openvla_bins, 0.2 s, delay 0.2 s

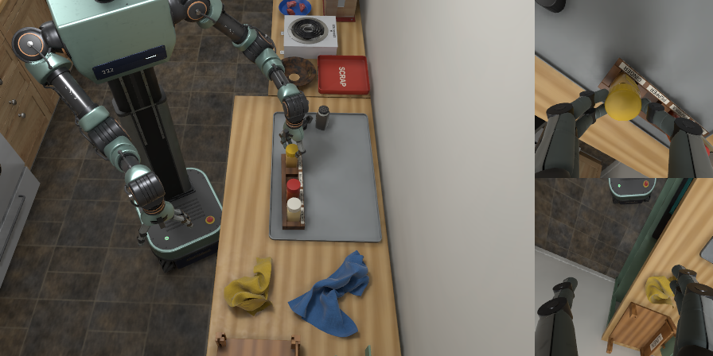R -298 157 1308, 1 55 83, 90 -37 24, 126, tips 0 -75 146, 12 74 147, -12 74 147. L 94 -107 1665, 1 56 83, 58 67 -46, 40, tips 0 29 145, 12 -28 146, -12 -28 146. Base. Camera 2309, -1 -55 -83

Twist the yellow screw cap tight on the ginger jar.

128 128 128 128 128 128 255 128 128 128 128 128 128 128 128 128 128 128 128 128 128 128 77 128 143 133 128 117 131 128 116 131 128 128 128
